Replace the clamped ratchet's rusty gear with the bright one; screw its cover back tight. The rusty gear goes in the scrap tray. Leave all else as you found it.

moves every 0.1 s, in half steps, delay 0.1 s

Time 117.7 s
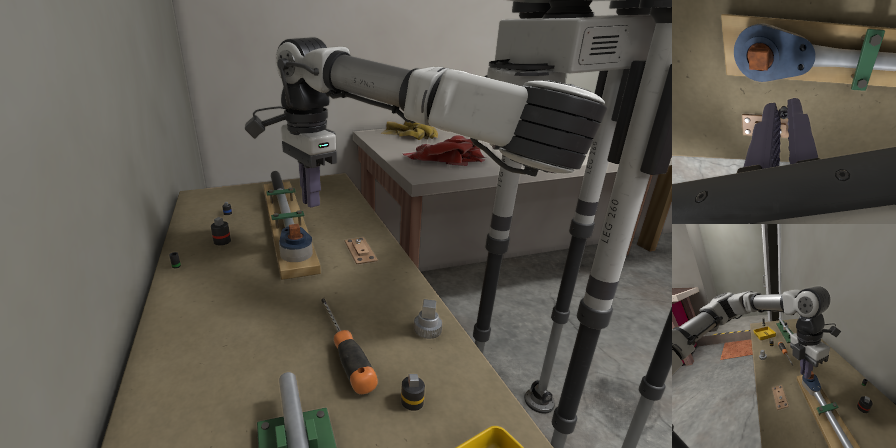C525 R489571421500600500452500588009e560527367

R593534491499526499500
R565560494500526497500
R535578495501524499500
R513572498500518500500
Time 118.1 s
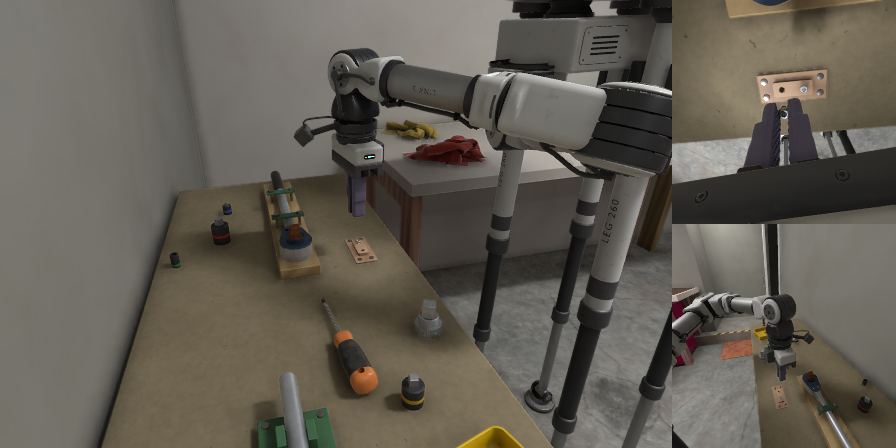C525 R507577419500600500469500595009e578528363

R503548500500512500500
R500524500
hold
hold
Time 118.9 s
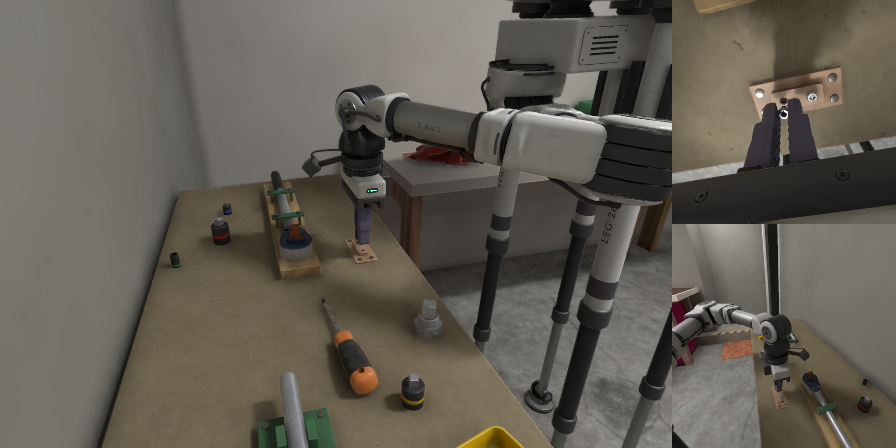C525 R509589419500600500478500598009e579535362

R500518500
R500518500
R500514500
R500510500
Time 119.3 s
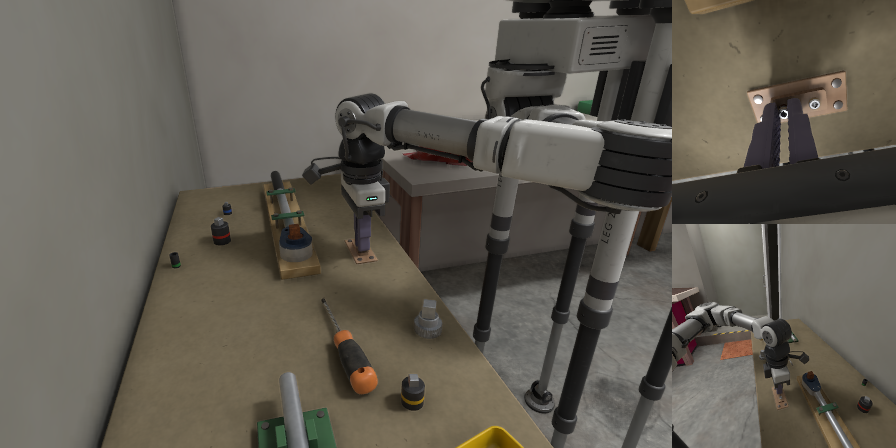C525 R509592418500600500478500598009e579536362

R500508500
hold
hold
R500502500500500500509
hold
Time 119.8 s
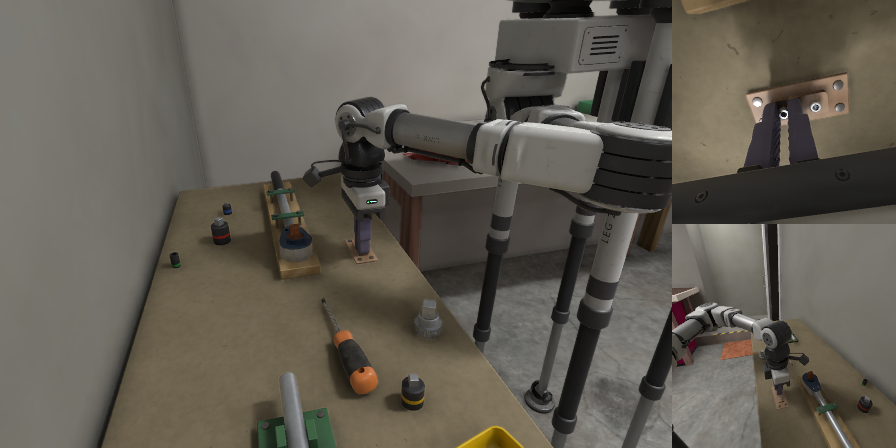C525 R509593419500600500478500598009e579537362

hold
hold
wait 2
R499498499
R499490499
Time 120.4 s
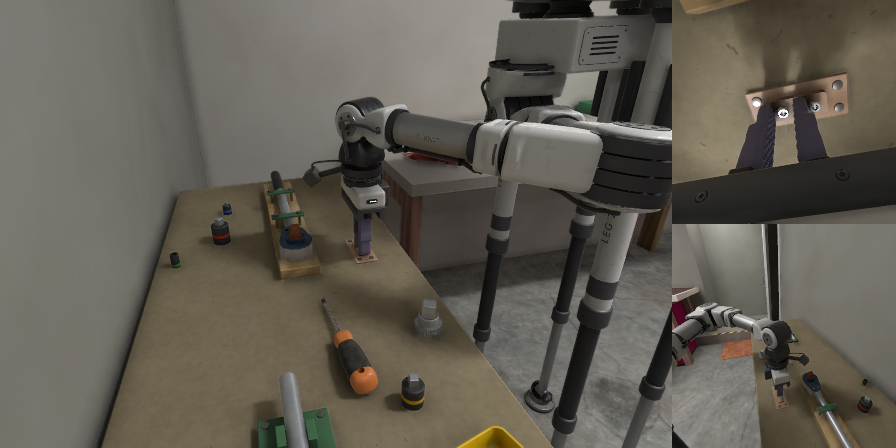C525 R509593419500600500478500598018e579537362

R500466500
R500434500
R489414497500500500532
R469414495
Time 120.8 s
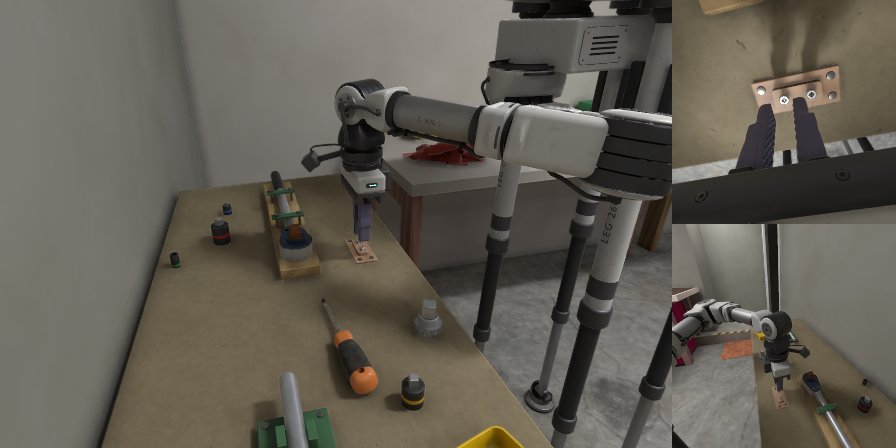C525 R508584418500600500478500598018e579533362

R442436491
R418468484e434490510
R404494481e427500512
R404504481e425502516
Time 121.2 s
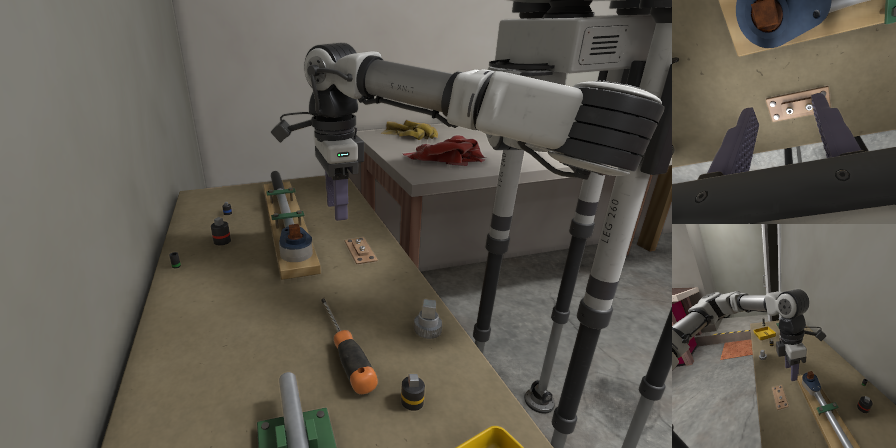C525 R495573416500600500478500598050e571527364

R418504484
R441504489
R465504490
R484502496
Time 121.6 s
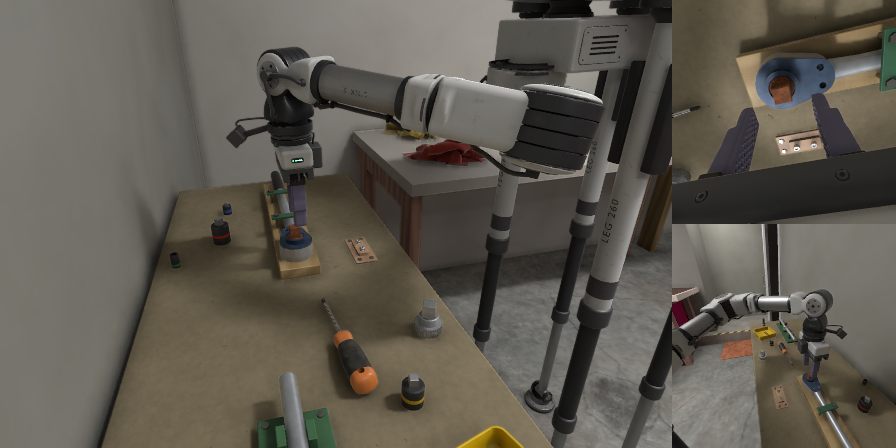C525 R480574413501600500478500598050e558527367

hold
hold
hold
R501508501
R503516500
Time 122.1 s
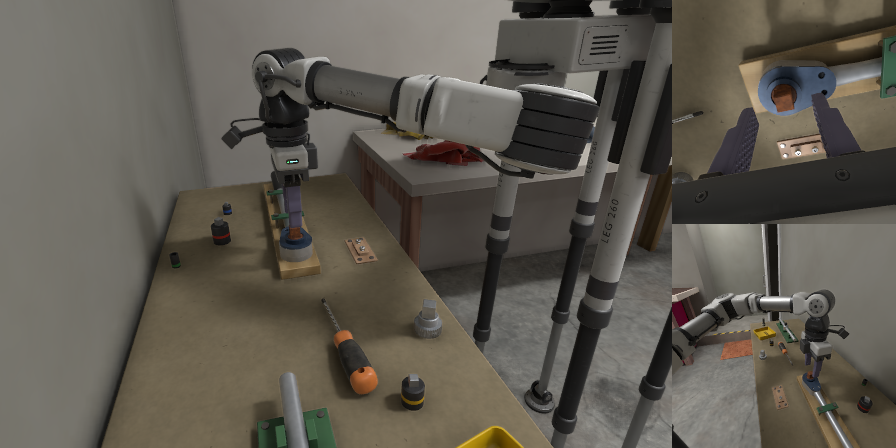C525 R479574413500600500478500598050e556527368

R503526500
R500532500
R500534500
R500528500
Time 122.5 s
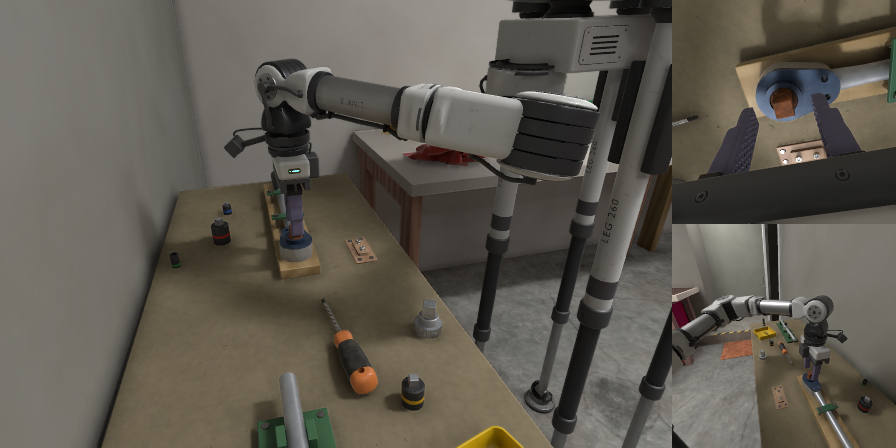C525 R479578413500600500478500597050e557529367

R500520500
R500514500
hold
hold
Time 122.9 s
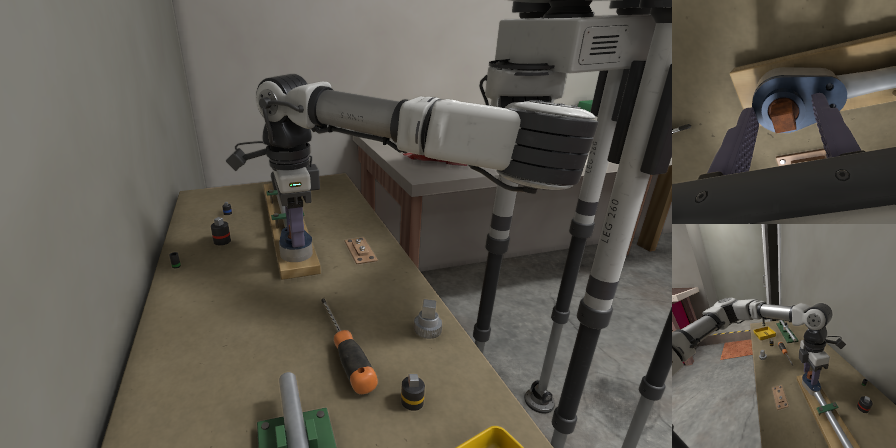C525 R479583413500600500478500598050e557532367

R500500500500500500484
hold
hold
hold
hold
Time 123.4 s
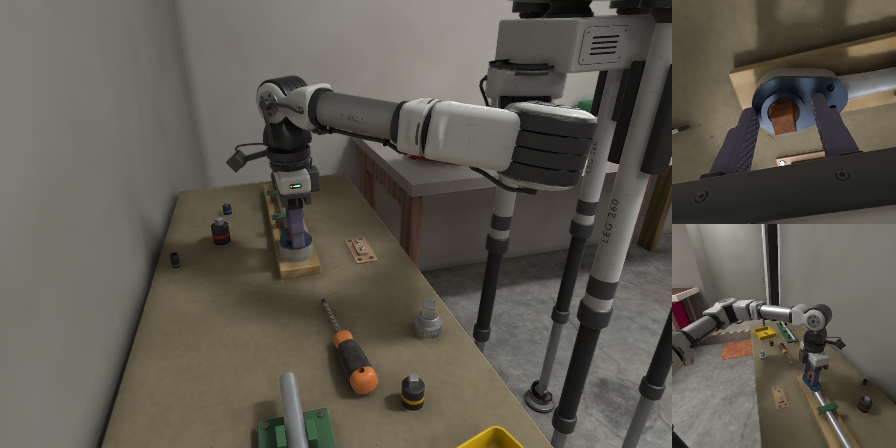C525 R479583413500600500478500598049e557532367

hold
hold
R500500500500500500495
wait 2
R500494500
R500486500
R500472500
R500460500
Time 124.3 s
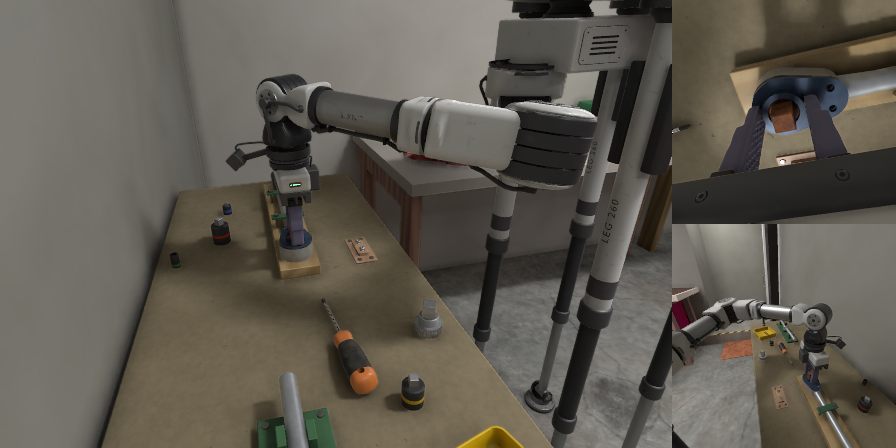C525 R479582413500600500478500598037e557531367

R500446500
R506438497
R531446477
R556460454
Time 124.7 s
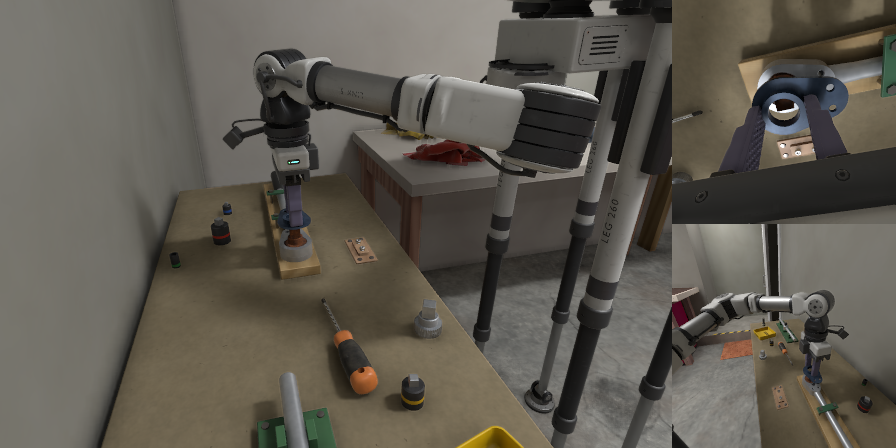C525 R480572413500600500478500598037e557526368

R574478439e597476484
R580492436e607478488
R583500436
R580506436
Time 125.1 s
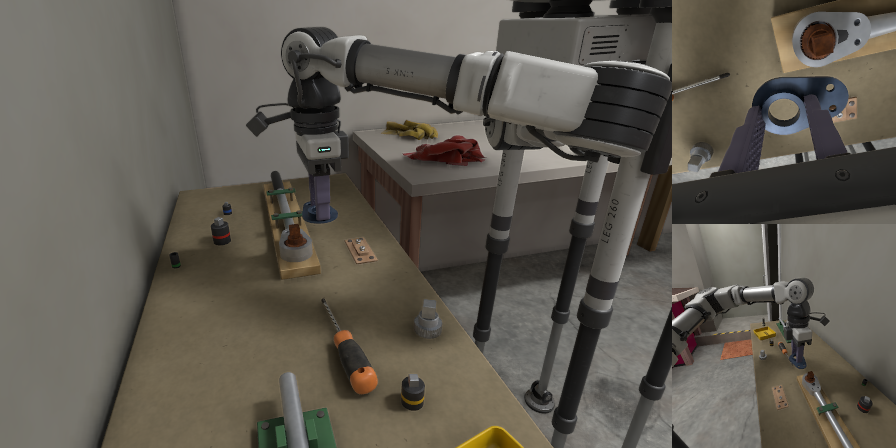C525 R493567402500600500478500598037e575522365

R572528441
R559554451
R535580470
R515594487
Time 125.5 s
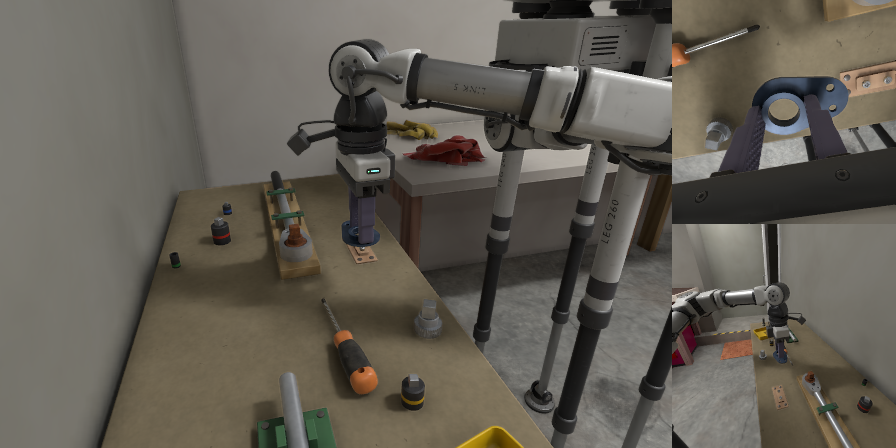C525 R508573390500600500478500598037e594527364

R503594497
R500584500
R500554500
R500526500
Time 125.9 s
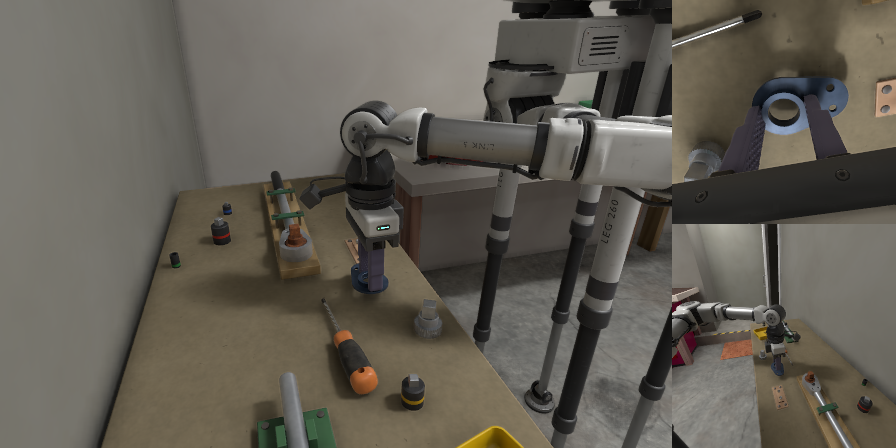C525 R510591388500600500478500598037e597536363

hold
hold
R500506500500500500512
hold
hold
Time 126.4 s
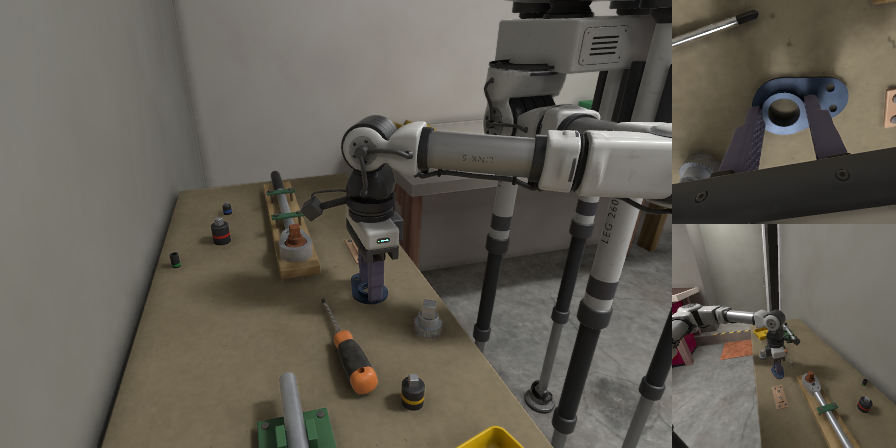C525 R510594388500600500478500598037e597538362

hold
R500502500
hold
R500500500
R500486500
R500468500
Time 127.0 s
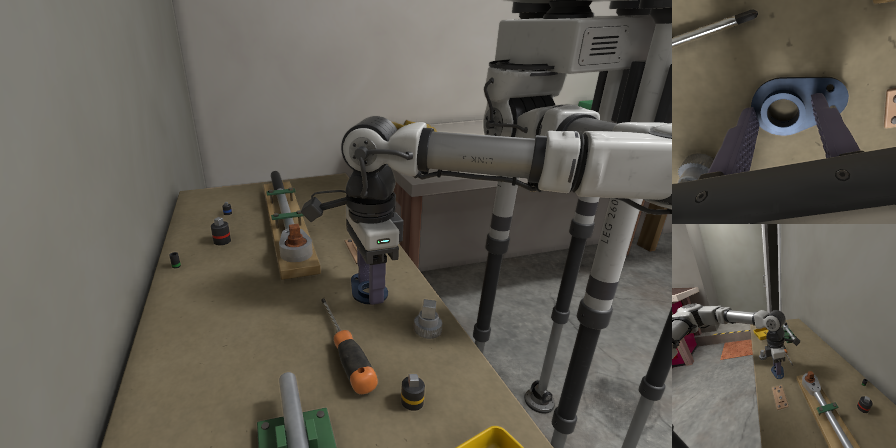C525 R510595388500600500478500598049e597538362

R500436500
R499412501500500500491
R486404511
R470412524
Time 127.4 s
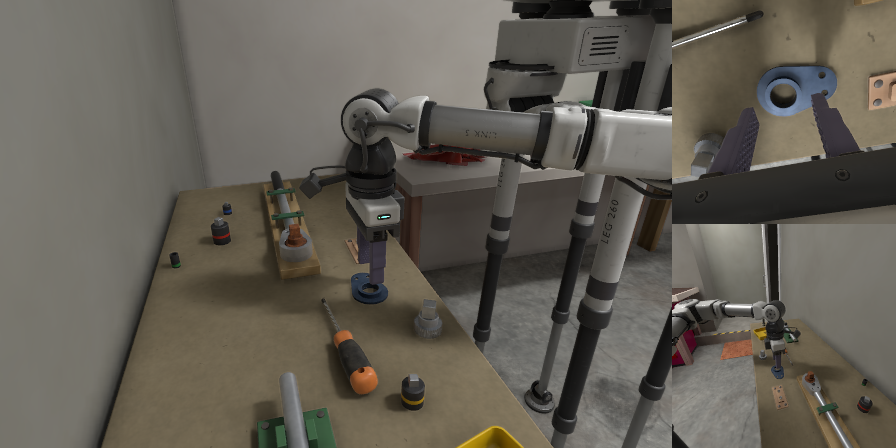C525 R510583388500600500478500598049e597532363

R447440543
R428468559500502500500e408478502
R419490566
R417498567
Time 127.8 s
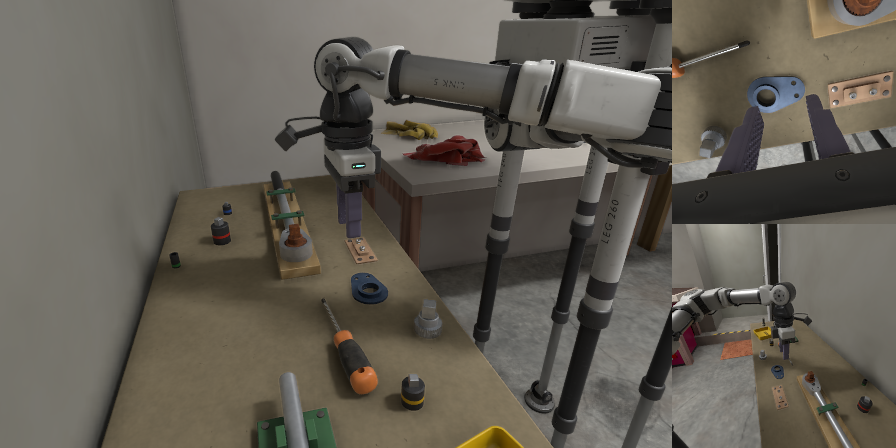C525 R500570396500600500478500598040e584524364

R419504566
R423508561
R442514544
R466518526
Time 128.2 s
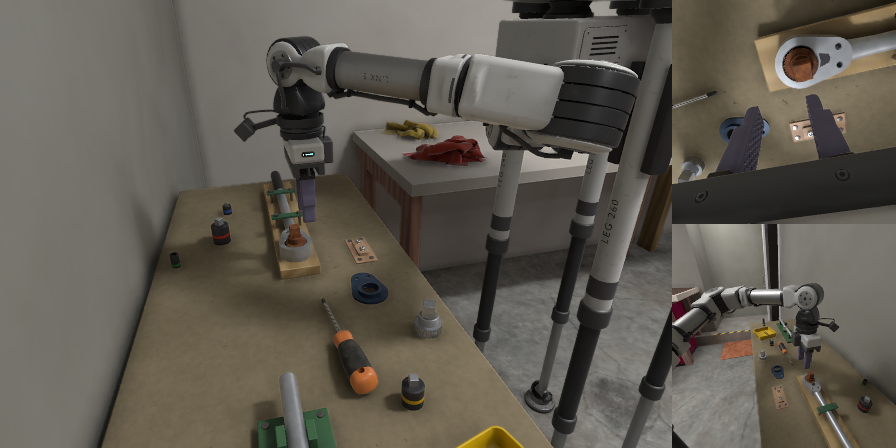C525 R484570409500600500479500598040e563521367

R487512510
hold
R500500500500502500500
hold
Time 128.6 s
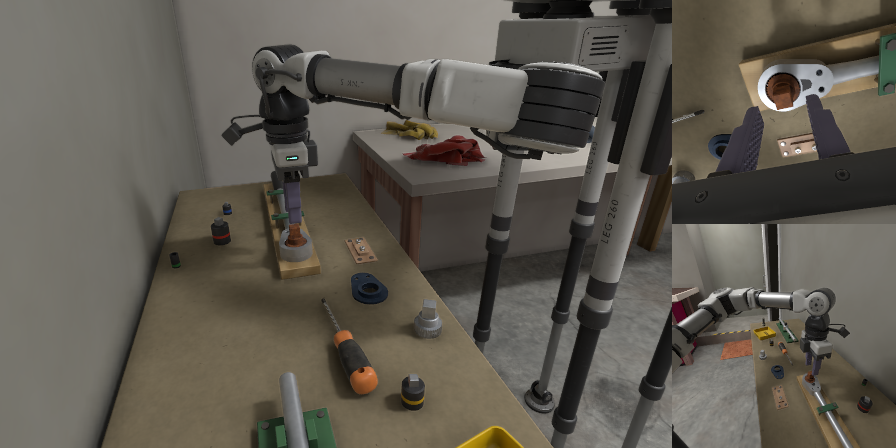C525 R479573413500600500479500598040e558522369

hold
R500506500
R501512499
R500522497
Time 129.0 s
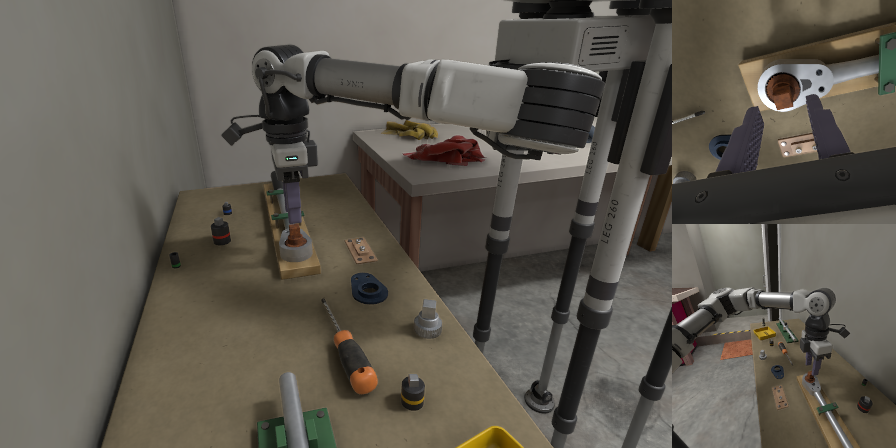C525 R479573413500600500480500598040e557522369

R500528497
R499530499
R500526500
R500518500
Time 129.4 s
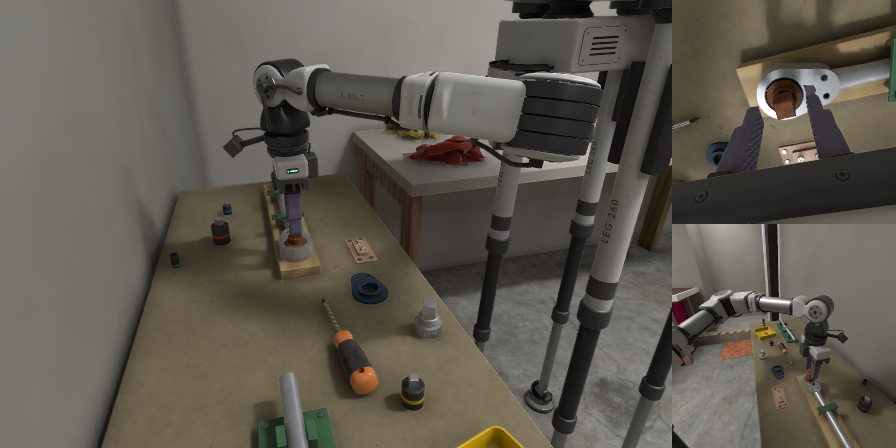C525 R479578412500600500480500598040e557524368

R500512500
R500506500
hold
hold
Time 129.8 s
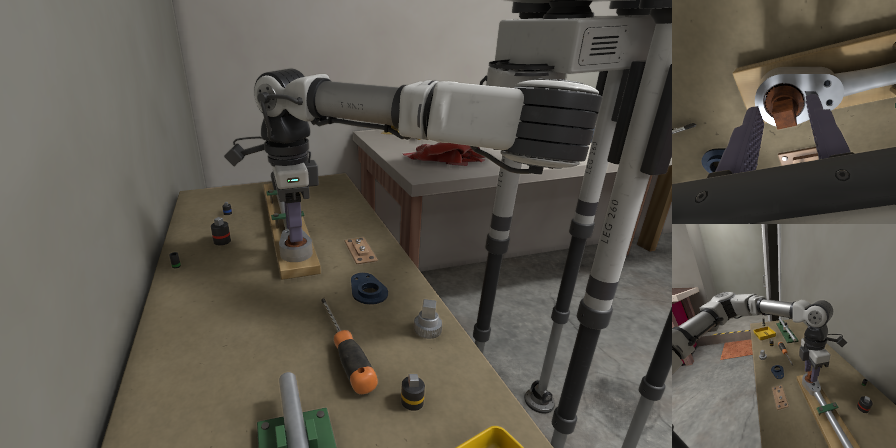C525 R479581413500600500480500598040e557526368

R500500500500500500473
hold
hold
hold
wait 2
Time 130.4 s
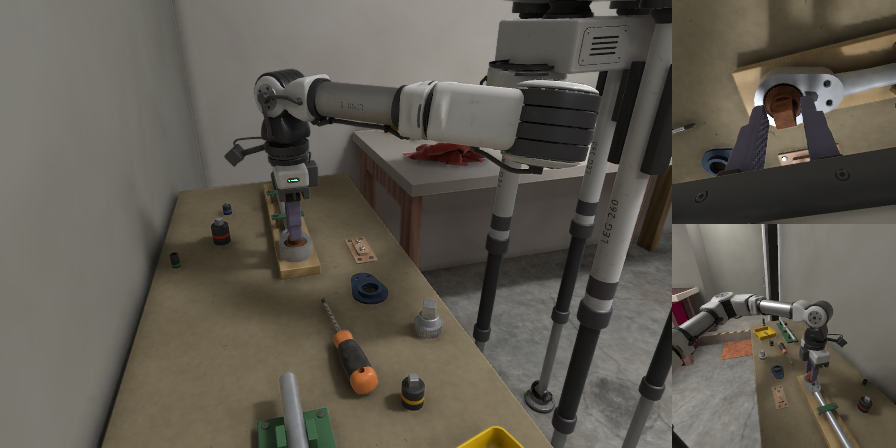C525 R479581413500600500480500598023e557526368

hold
hold
R500500500500500500495
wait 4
R500492500
R500482500
R500460500
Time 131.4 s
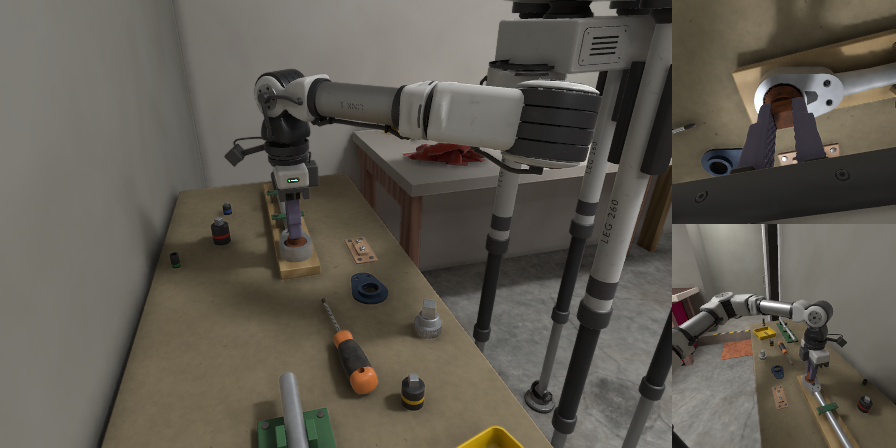C525 R479581413500600500480500598017e557526368

R501440499
R506416489
R514408474500502500500
R526428445500504500500
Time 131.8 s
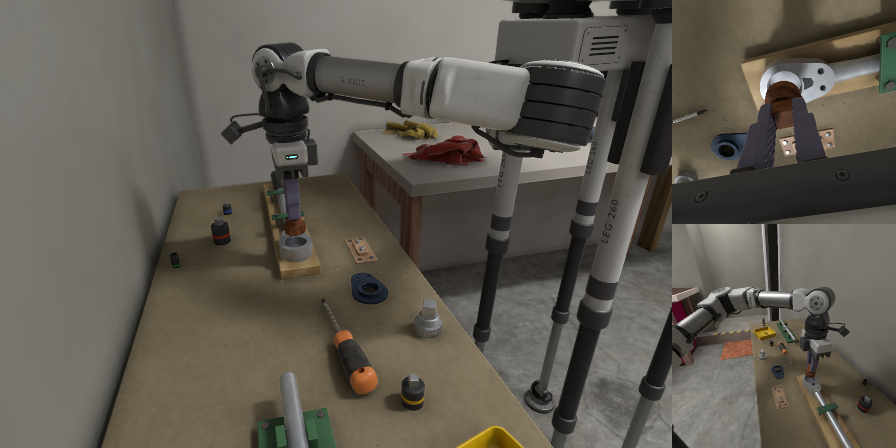C525 R479569412500600500480500598017e558520369

R539462415500506500500
R547488398500506500500e572520478
R549496396500506500500
R549500396500506500500e573502491
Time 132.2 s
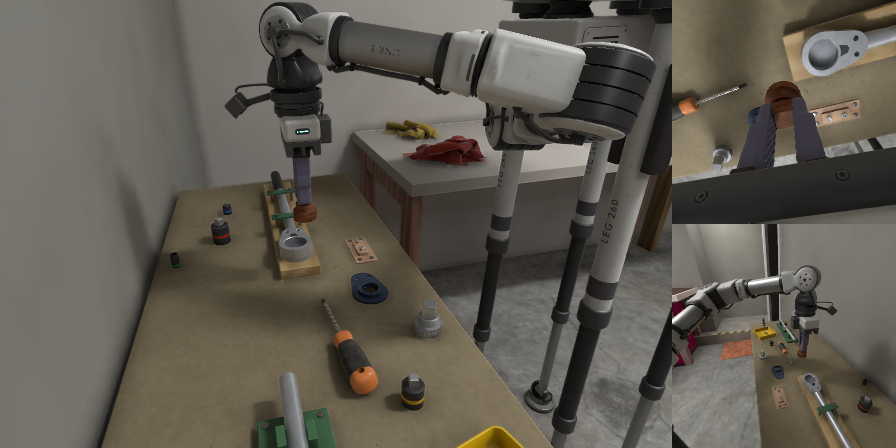C525 R486560396500600500483500599017e570519366

R549500396500506500500e574484499
R550498395499504499500e566490501
R549498396499504499500e555504498
R547500398500506500500
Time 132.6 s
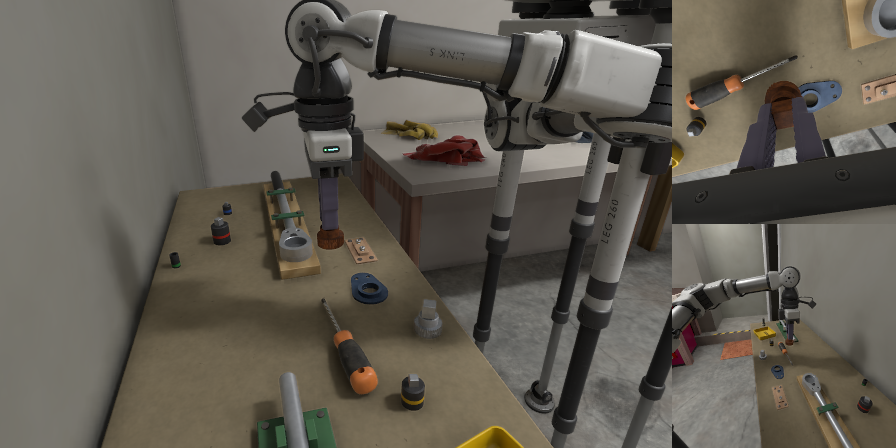C525 R496560375500600500487500599017e585519365

R549500396500506500500
R550500398500506500500
R549498396499506499500e535484510
R547498398497506500500e531478511
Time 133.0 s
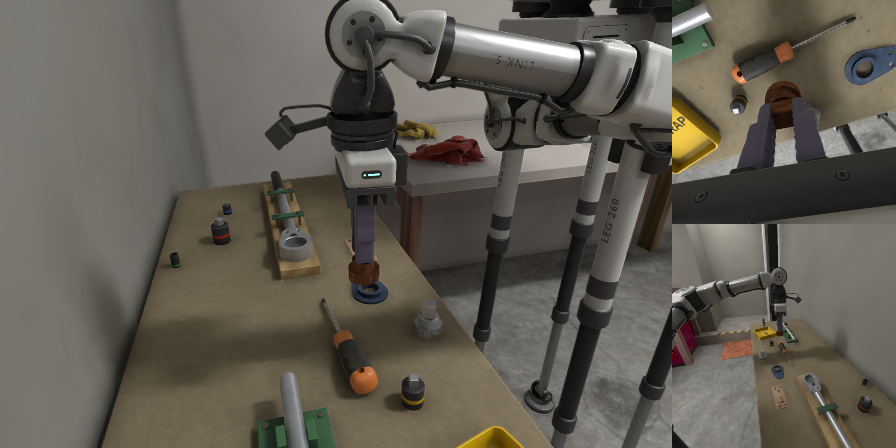C525 R506560354500600501491499600017e594521365

R547496398499504501500
R550498398500506500500
R550500398500506500500
R549498396499506499500
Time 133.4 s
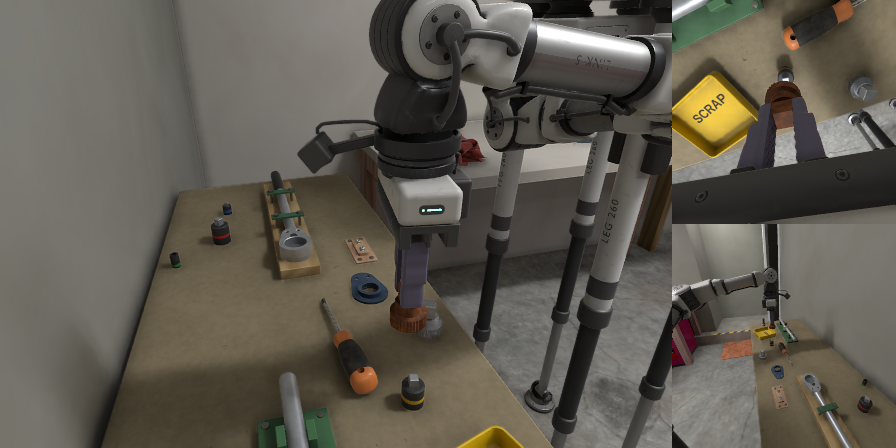C525 R516560332500600501495499600017e598520366

R547500398
R546510399500506500500
R544526406499508501500
R532556430497506500500
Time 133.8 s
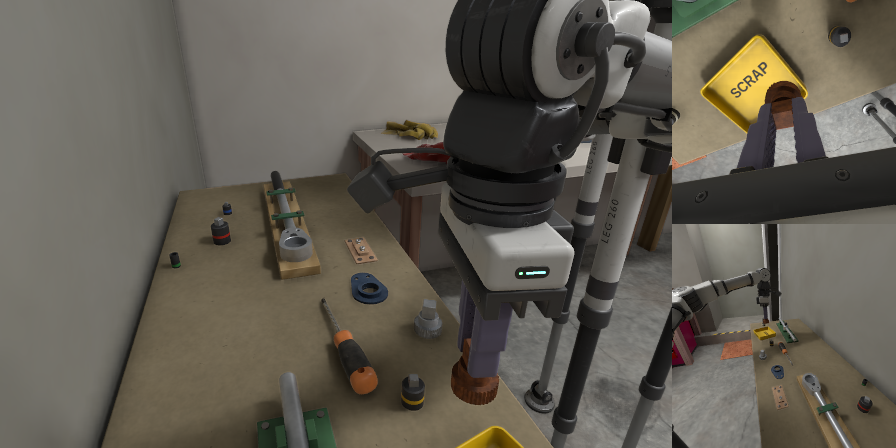C525 R526560311500600501499499600017e596521365

R518580459499506499500
R506578483
R500554494500504500500
R499526501
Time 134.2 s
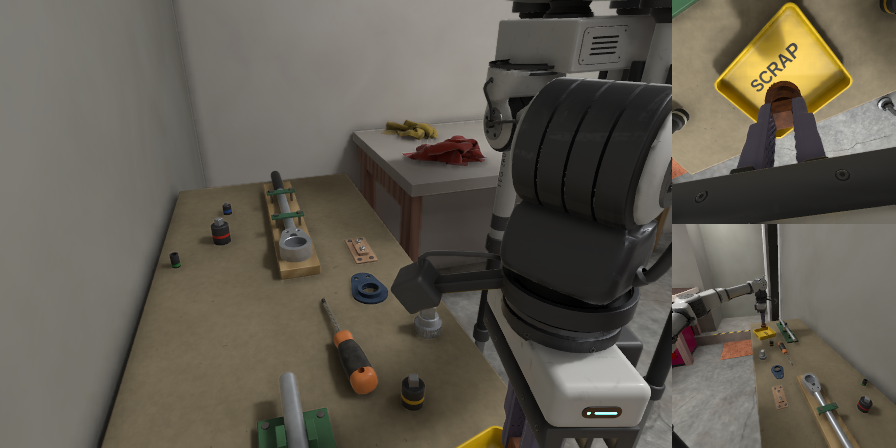C525 R531574301500600501503499600017e595528363

hold
hold
hold
R500514500
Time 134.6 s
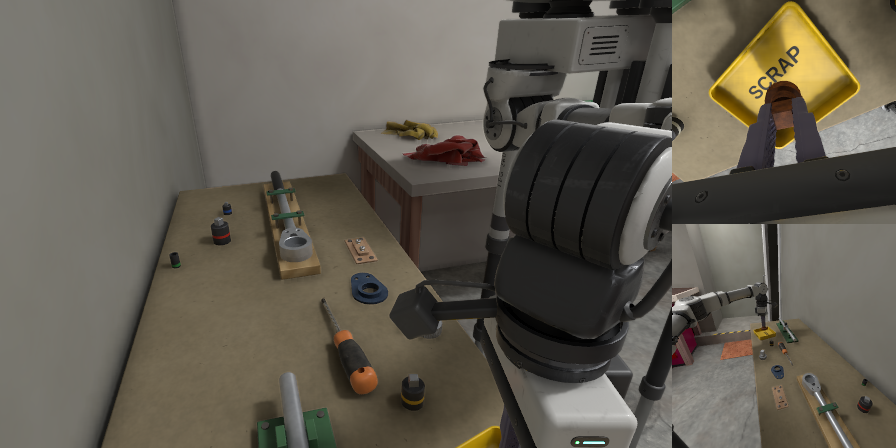C525 R531578301500600500504500600017e595530363

R500530500
R500546500
R500546500
R501534501
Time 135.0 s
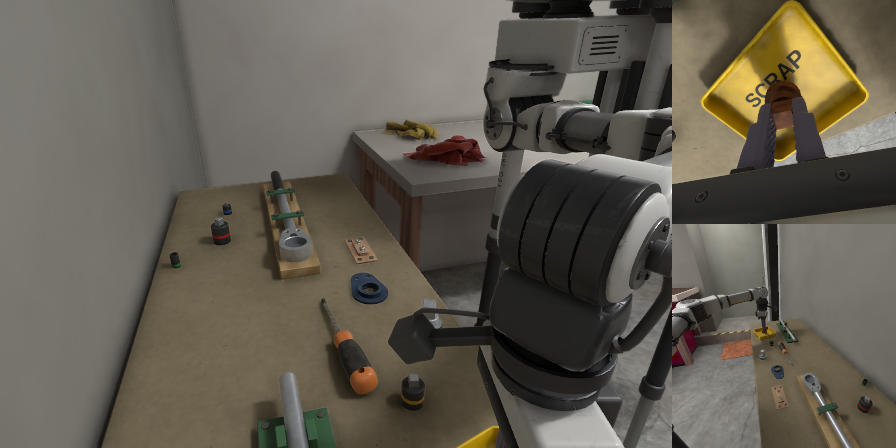C525 R531584301500600500505500600017e596533363

R500514500
R500506500
hold
hold
R500506500500500500523
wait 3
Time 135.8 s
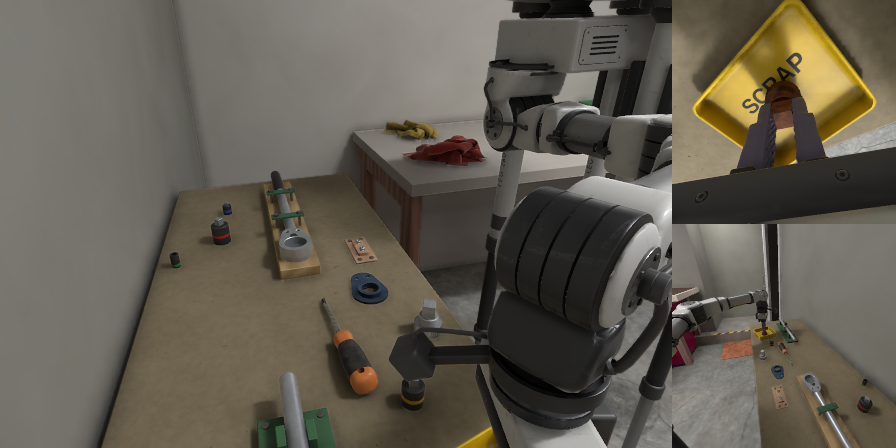C525 R531587301500600500505500600017e597535363

hold
hold
hold
hold
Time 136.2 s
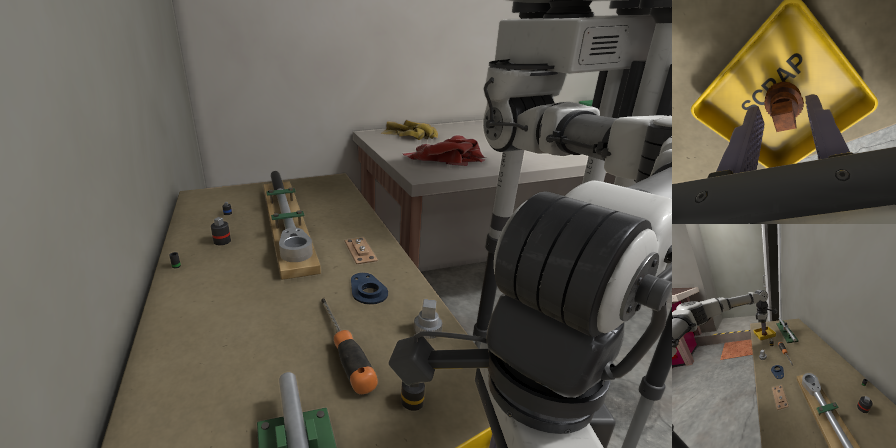C525 R531588301500600500504500600040e597535363

R500490500
R500472500
R499444501
R500414503500502500500
R499404521500504500506
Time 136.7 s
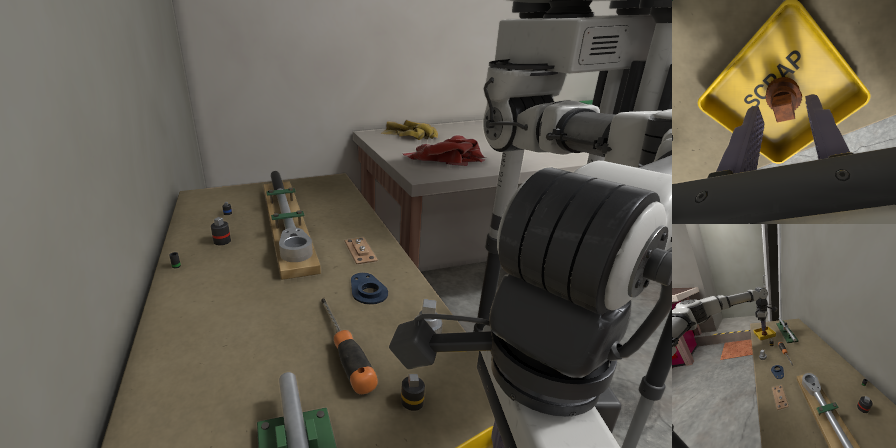C525 R531582301500600500504500600040e596532363

R496414552500508500500
R495442582500510500500
R495472602500510500500
R495494613500510500500
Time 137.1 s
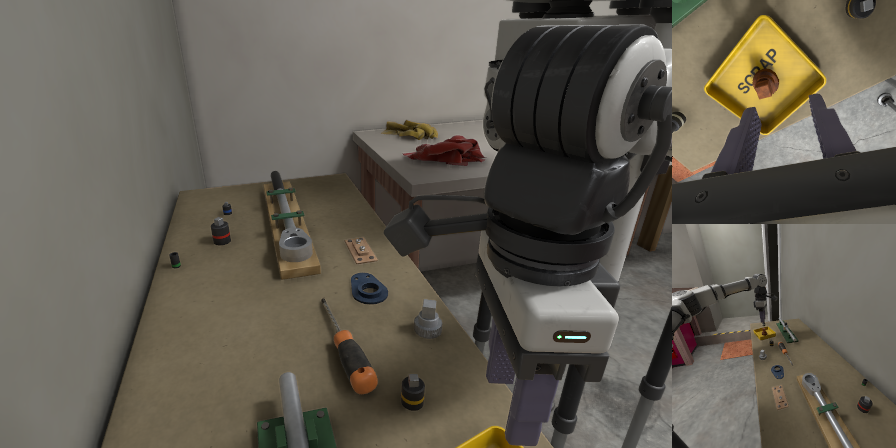C525 R530565310500600500509500600046e600524365

R495500616500510500500
R495502616503510500500
R494500617503510500500
R494502617503510500500
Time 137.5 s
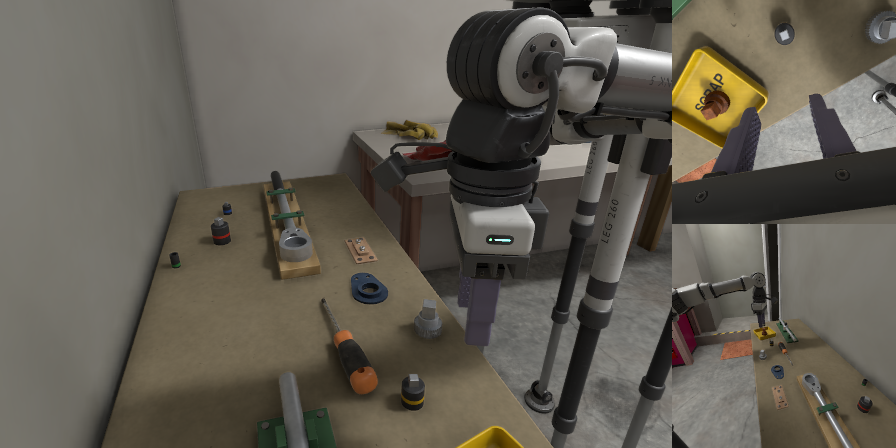C525 R530564334500600499516501599046e612522368

R494502617500510500500
R495520608501510501500
R494548592503510500500
R496564564503510500500
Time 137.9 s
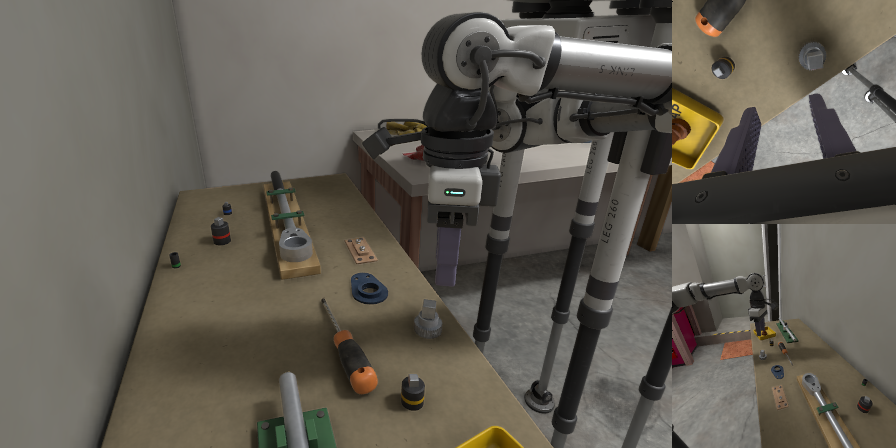C525 R529566357500600499524501597046e617521371

R497560531501508499500
R500540508
R499518501501502501500
hold
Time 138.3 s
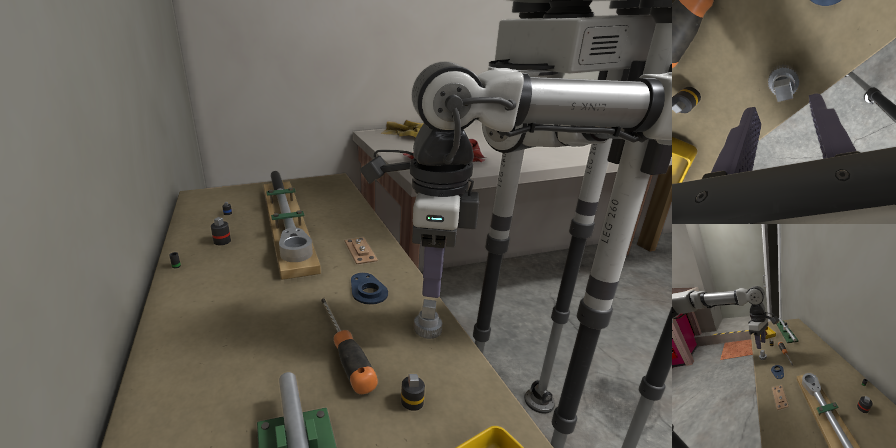C525 R528577365501600500529500596046e618526370

R500500500
hold
R500504500
R500510500
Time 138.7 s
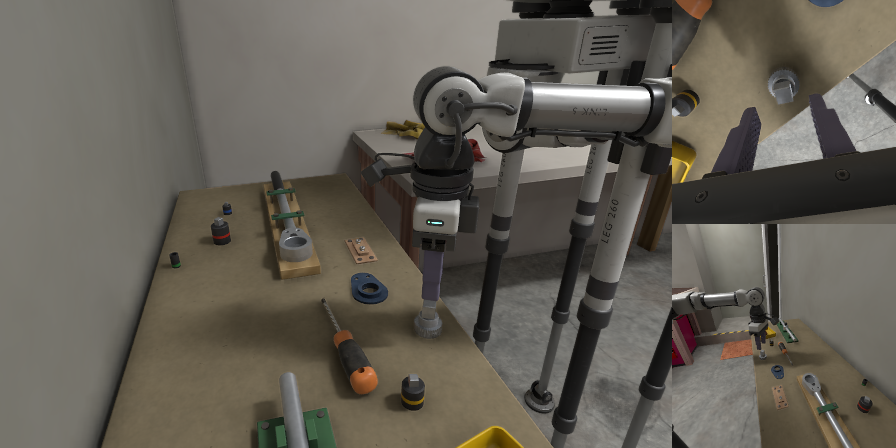C525 R528577365500600500529500596046e618527370

R499522501
R499534501
R499538501
R499536499
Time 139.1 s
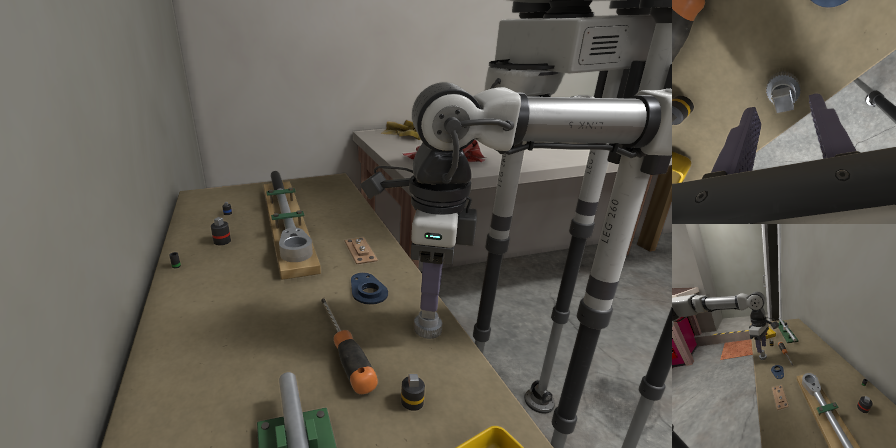C525 R528583366500600500529500596046e618529369

R500528500
R500518500
R500510500
hold
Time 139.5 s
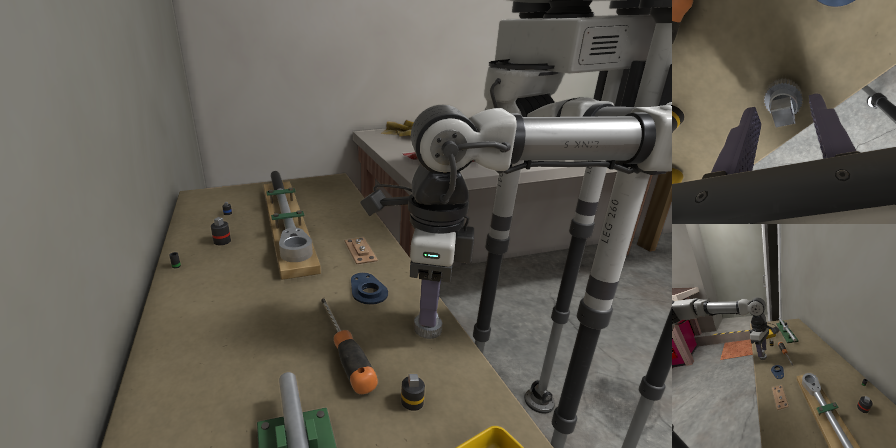C525 R528588366500600500529500596046e618531369

hold
R500500500500498500468
Re499506499
hold
hold
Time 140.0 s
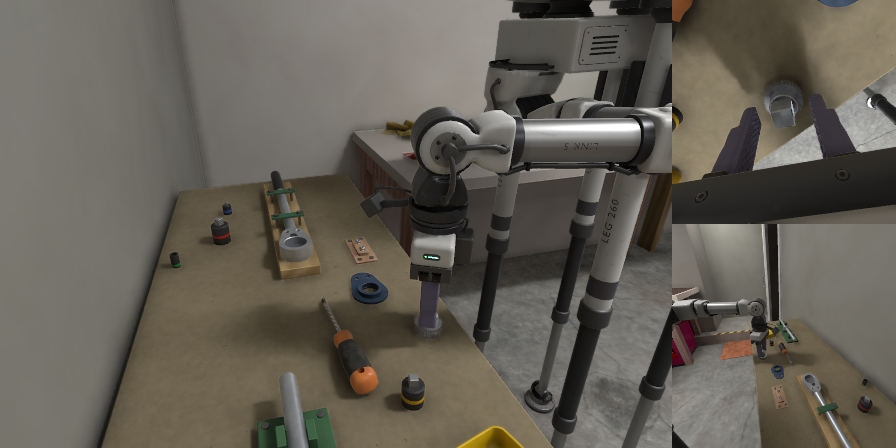C525 R528588366500600500528500596046e618532369

hold
hold
hold
hold
R500484500500500500496
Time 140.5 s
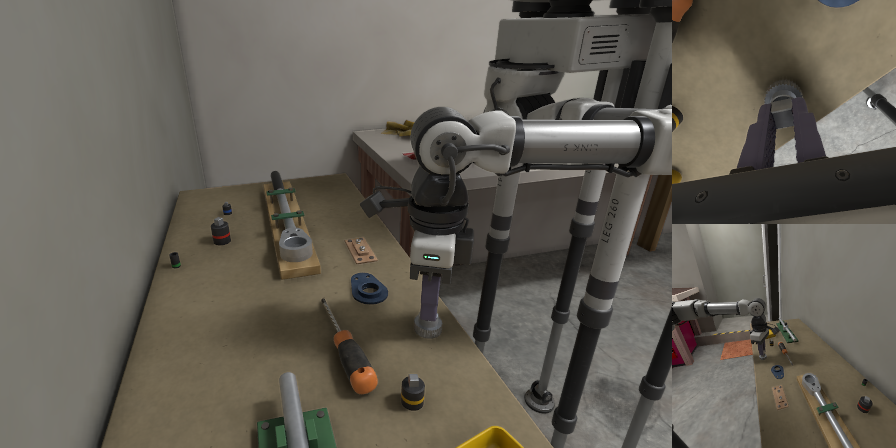C525 R528588366500600500528500596017e618532369

R500464500
R500432500
R499408501
R493394507
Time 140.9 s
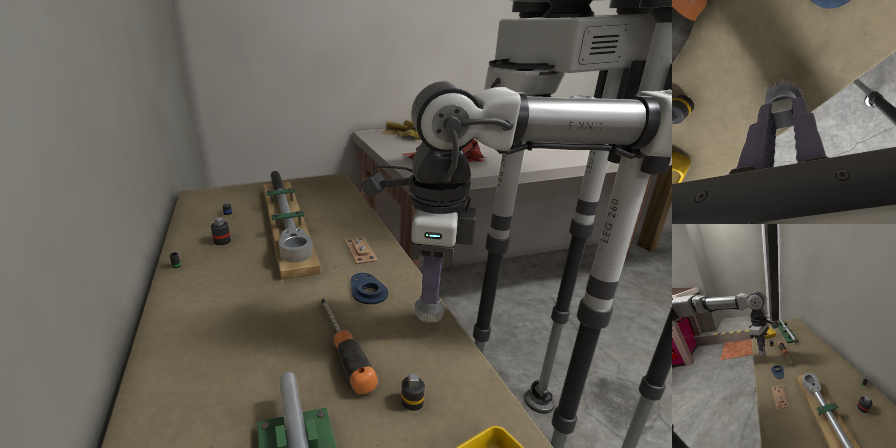C525 R528579366500600500528500596017e618529369

R482400519
R459426539
R440454558
R427480571
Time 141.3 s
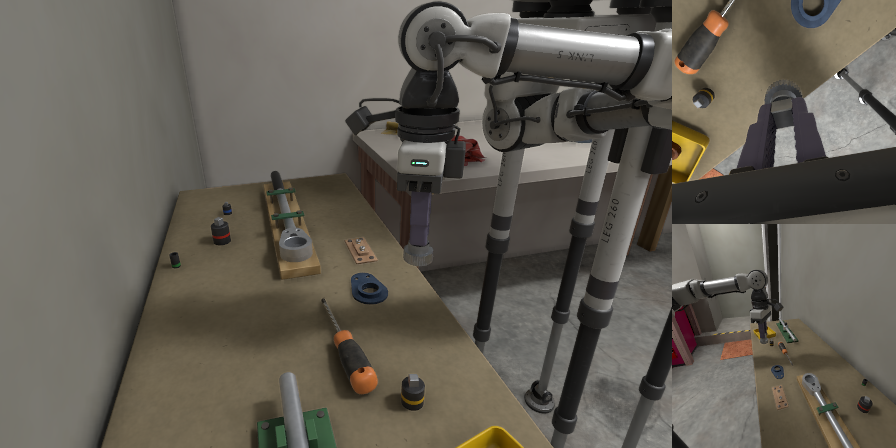C525 R522561371500600500528500596017e613519370

R423494576
R420500576
R421500574
R421498574
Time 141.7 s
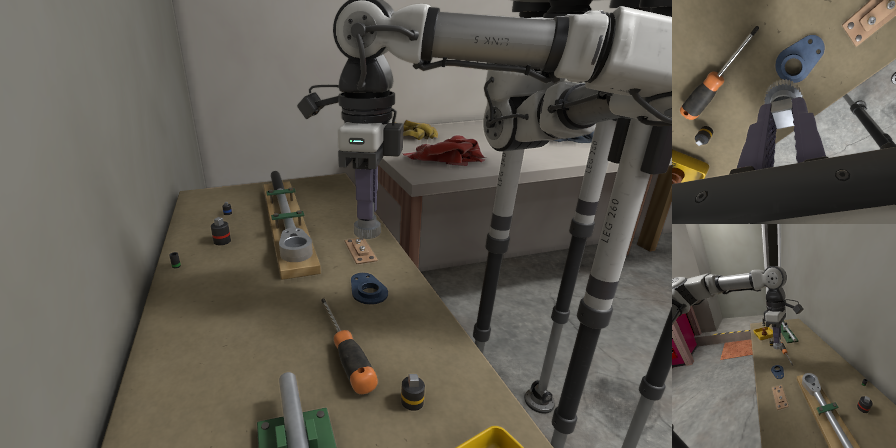C525 R506560386500600500528500596017e596513368

R423498576
R421498577
R423502576e403496514
R426516570e401528506
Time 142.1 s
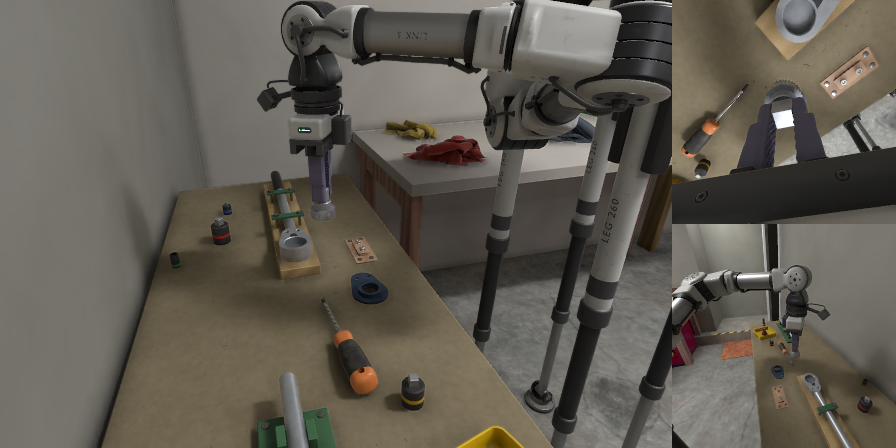C525 R490560402500600500528500596017e577509369

R434534561e411540505
R458562540
R483578517
R499562504
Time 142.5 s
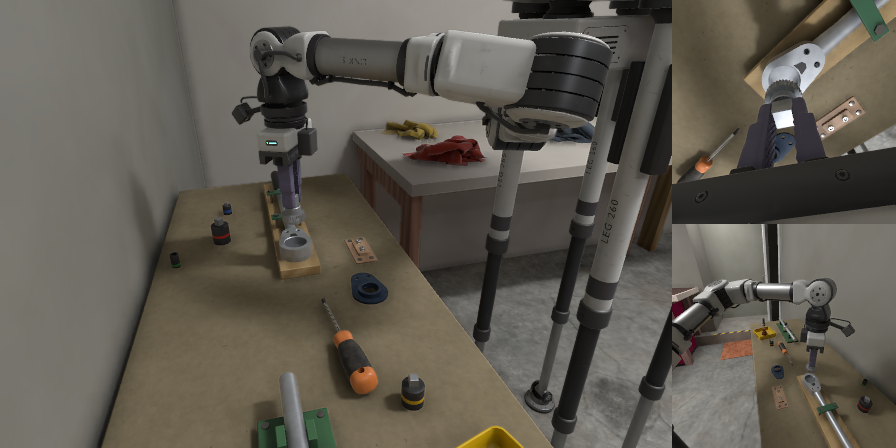C525 R479569413501600500528500596017e559515370

R501532499
R501510499
R501502499
hold
